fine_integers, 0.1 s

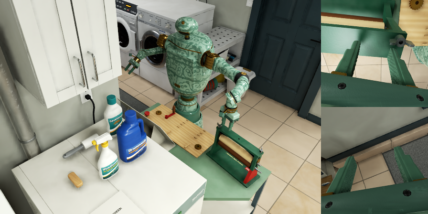R 239 -530 876, 74 -16 -65, -21 -98 1, 62. L 436 633 1065, 0 0 -100, -26 -97 0, 46. Base. Camera 1540 1156 2098, -57 -55 -61, -70 71 1
23937,-53040,87555,27554,-2869,12684,6190,43592,63346,106510,31118,-4056,-31,4555,0,0,0

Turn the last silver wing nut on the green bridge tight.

23965,-53060,87532,27560,-2875,12676,6190,46356,63571,106468,31172,-4080,-63,4555,0,-5,-2
